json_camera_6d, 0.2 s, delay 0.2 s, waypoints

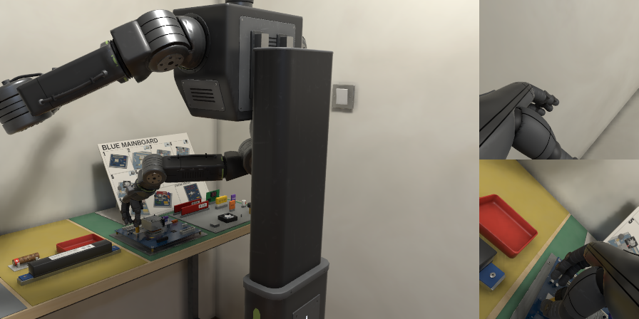R -324 188 1287, -2 98 20, -74 -15 65, 27, tips 14 20 104, 20 59 105, 5 59 105, -9 34 55, -18 33 50. L -449 -254 1288, 74 -29 61, 67 42 -61, 81, tips 13 10 103, 18 -89 104, 3 -89 105, -11 -90 102, -24 -88 86. Base. Camera 1330, 2 -98 -21
{"right": {"position": [-0.324, 0.188, 1.287], "rotation": [-0.668, 0.138, -0.731, -0.744, -0.148, 0.652], "gripper": 0.027, "thumb": [0.014, 0.020, 0.104], "index": [0.020, 0.059, 0.105], "middle": [0.005, 0.059, 0.105], "ring": [-0.009, 0.034, 0.055], "little": [-0.018, 0.033, 0.050]}, "left": {"position": [-0.449, -0.254, 1.288], "rotation": [0.076, -0.858, -0.507, 0.669, 0.421, -0.612], "gripper": 0.081, "thumb": [0.013, 0.010, 0.103], "index": [0.018, -0.089, 0.104], "middle": [0.003, -0.089, 0.105], "ring": [-0.011, -0.090, 0.102], "little": [-0.024, -0.088, 0.086]}, "base": [0.000, 0.000, 0.000]}

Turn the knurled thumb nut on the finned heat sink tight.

{"right": {"position": [-0.296, 0.183, 1.317], "rotation": [-0.669, 0.143, -0.730, -0.743, -0.144, 0.653], "gripper": 0.026, "thumb": [0.013, 0.021, 0.104], "index": [0.020, 0.059, 0.106], "middle": [0.005, 0.057, 0.105], "ring": [-0.009, 0.034, 0.055], "little": [-0.018, 0.033, 0.049]}, "left": {"position": [-0.448, -0.254, 1.288], "rotation": [0.078, -0.859, -0.507, 0.669, 0.422, -0.612], "gripper": 0.081, "thumb": [0.013, 0.010, 0.103], "index": [0.018, -0.089, 0.104], "middle": [0.003, -0.089, 0.105], "ring": [-0.011, -0.090, 0.102], "little": [-0.024, -0.088, 0.086]}, "base": [0.000, 0.000, 0.000]}
